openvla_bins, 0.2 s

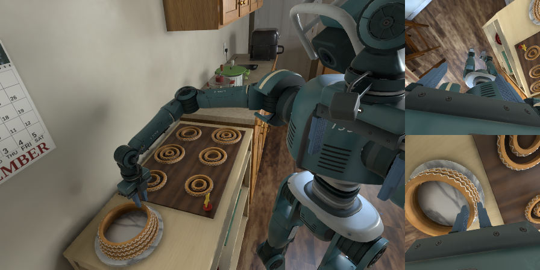R -226 244 823, 8 84 53, 53 -49 69, 22. L 228 49 352, 7 85 53, -43 -45 78, 110. Base. Camera 715, -7 -85 -53

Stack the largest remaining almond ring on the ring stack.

139 105 137 128 126 127 52 128 128 128 128 128 128 255 128 128 128
